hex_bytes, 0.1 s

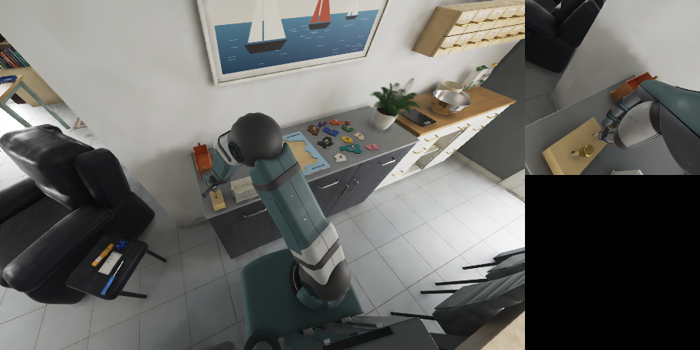R -239 711 477, 0 100 0, -67 0 74, 4, tips 16 37 124, 21 54 125, 4 57 126. Base. Head -12 52. Camera 809, 0 78 62, 100 0 0

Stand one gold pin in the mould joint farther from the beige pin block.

7FC8007A2800800800FFF800800800800800800800800800800800800800800
